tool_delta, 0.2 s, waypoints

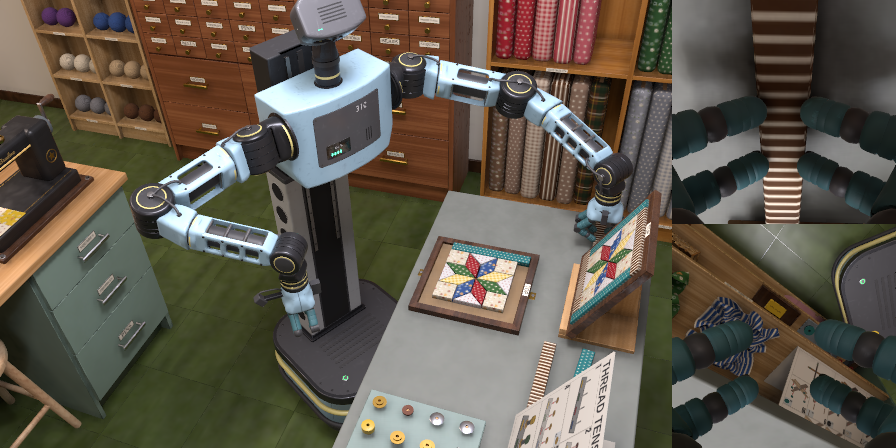R -188 1164 1036, 0 100 0, -28 0 96, 30, tips 19 -23 109, 19 23 109, -19 23 109, -19 -23 109. L 558 1237 1326, 0 100 0, 94 0 -34, 16, tips 19 16 109, 19 -16 109, -19 -17 109, -19 16 109. Base. Camera 1250, -6 64 76, 100 10 0

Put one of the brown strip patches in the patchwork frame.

R500500500500500500501t500500500i500500500m500500500r500499500 L505479471500500500485t500497498i500507496m500506497r500494497 B500500500
